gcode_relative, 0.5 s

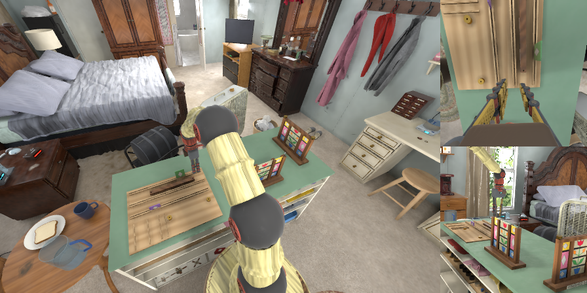R 632 -143 172, -1 0 -100, 97 -26 -1, 30. Base. Camera 44 138 953, 56 -45 -69, -63 -78 0

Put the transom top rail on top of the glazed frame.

G91 G1 X54.9 Y79.8 Z-46.7 A0.1 B-0.3 C0.4 S30.0
